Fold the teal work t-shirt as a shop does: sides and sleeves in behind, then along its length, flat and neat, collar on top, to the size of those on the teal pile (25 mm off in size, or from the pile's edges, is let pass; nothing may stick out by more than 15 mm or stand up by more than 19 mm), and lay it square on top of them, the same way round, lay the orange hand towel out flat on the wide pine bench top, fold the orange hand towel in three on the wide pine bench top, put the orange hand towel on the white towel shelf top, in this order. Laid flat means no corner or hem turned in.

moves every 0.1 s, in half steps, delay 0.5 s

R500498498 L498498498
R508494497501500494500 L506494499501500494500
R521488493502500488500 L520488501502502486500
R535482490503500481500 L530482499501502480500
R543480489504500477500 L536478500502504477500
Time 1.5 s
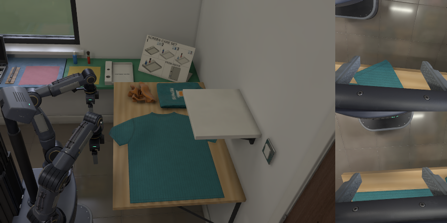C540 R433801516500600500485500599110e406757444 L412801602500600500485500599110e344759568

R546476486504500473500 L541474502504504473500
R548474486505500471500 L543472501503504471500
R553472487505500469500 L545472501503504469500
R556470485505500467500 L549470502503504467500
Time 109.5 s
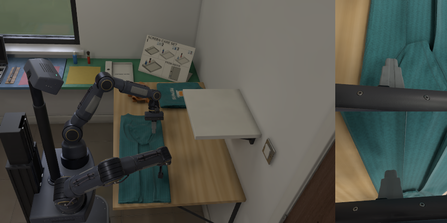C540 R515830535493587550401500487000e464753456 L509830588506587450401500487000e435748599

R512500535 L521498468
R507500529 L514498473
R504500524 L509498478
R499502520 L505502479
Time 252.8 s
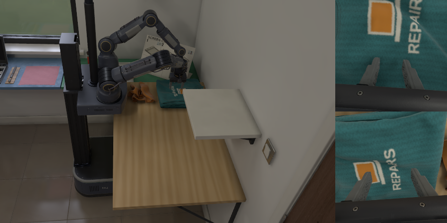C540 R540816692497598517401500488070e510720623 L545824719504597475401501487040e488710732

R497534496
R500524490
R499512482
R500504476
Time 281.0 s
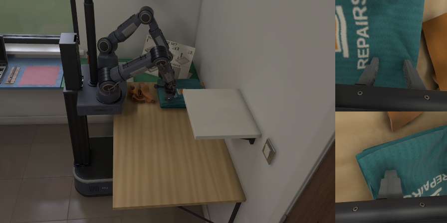C540 R526830676499593538498462593000e504710616 L522827706502598482401500487044e483702721

L494500535
L494500535
L493500534
L493498534
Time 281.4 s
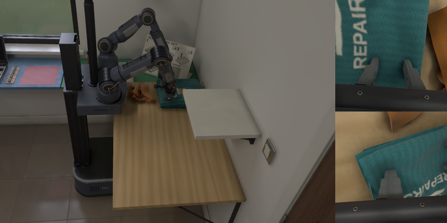C540 R526830676499593538498462593000e504710616 L522830710502598482401500487044e483703725

L495500529
L496498523
L502482512
R496498499 L511466504
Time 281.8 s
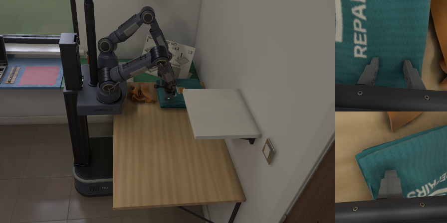C540 R526830676499593538498462593000e504710616 L521830718502598482401500487044e482703730

R498480498 L537458504
R499458494 L562460506
R505444483 L575476510
R511444468 L575498512
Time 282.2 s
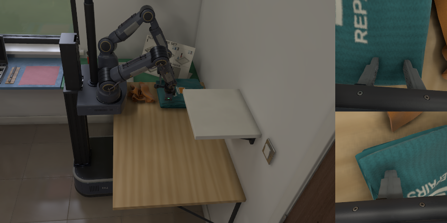C540 R526830676499593538498462593000e504710616 L520829724502598482401500487044e481702733

R516456451 L558528511
R517470443 L535550506
R518480438e487498447 L517546503
R516486447e491502457 L504524501
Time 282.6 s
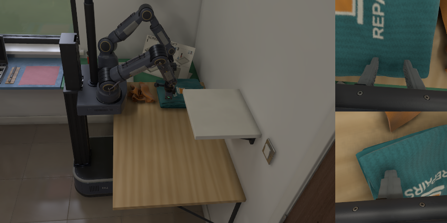C540 R526824675499593538498462593000e500705613 L530821725502598482401500487044e482702731

R507492468e495502479 L498508500
Re499502494 L496496501
L498464500
L500430498500500500506
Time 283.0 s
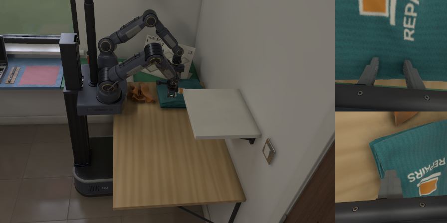C540 R530816664499593538498462593000e496702603 L542829727502598482401499487044e489712731

L506412485496500499500
L509412470489500498500
L515418465486500498500
L513430468486500498500
